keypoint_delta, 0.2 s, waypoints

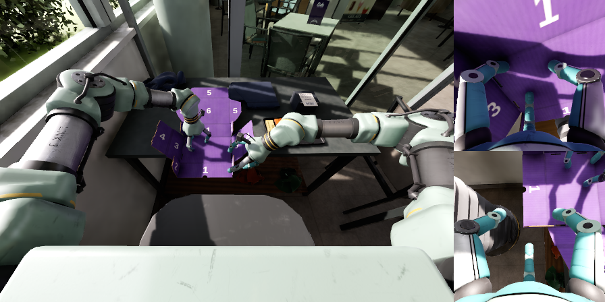R 36 502 307, -64 77 0, 40 33 85, 86, tips 0 -51 147, 44 25 147, -44 25 147. L -148 586 474, -1 100 0, 99 1 15, 74, tips 0 43 146, 37 -25 146, -41 -23 146. Base. Camera 1403, 0 81 58, 100 0 0

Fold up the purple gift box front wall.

R482574502487481492479490502t500500500i500500500m500500500 L499516499496500498505500499t500503501i505505502m504500502 B500500500
